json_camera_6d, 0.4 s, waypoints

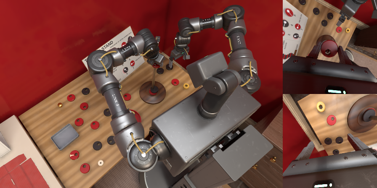R 240 -215 1318, 1 51 86, -82 49 -29, 110. L 89 -182 1141, 23 18 95, 82 49 -29, 54. Base. Camera 1210, -1 -51 -86
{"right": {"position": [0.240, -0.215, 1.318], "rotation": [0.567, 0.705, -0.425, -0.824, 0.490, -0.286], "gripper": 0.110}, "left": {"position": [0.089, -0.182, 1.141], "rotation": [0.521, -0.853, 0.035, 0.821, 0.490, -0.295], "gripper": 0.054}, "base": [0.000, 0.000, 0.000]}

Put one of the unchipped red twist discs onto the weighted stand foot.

{"right": {"position": [0.239, -0.214, 1.318], "rotation": [0.567, 0.706, -0.425, -0.824, 0.489, -0.286], "gripper": 0.110}, "left": {"position": [0.089, -0.178, 1.148], "rotation": [0.532, -0.846, 0.032, 0.813, 0.499, -0.299], "gripper": 0.045}, "base": [0.000, 0.000, 0.000]}
